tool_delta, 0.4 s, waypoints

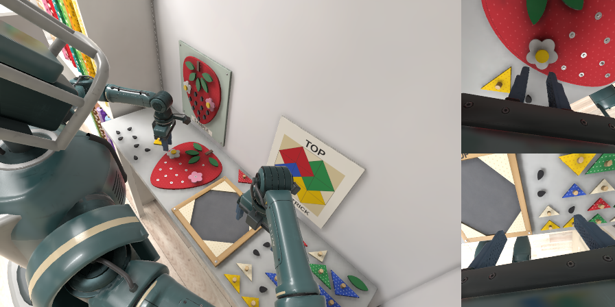R 122 574 301, 0 100 1, 72 0 -69, 110. L -198 681 718, 0 100 1, -16 1 -99, 29. Base. Camera 742, 7 70 71, 100 -9 0

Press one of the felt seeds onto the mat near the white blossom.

R500500500 L419495512500499476500 B500500500
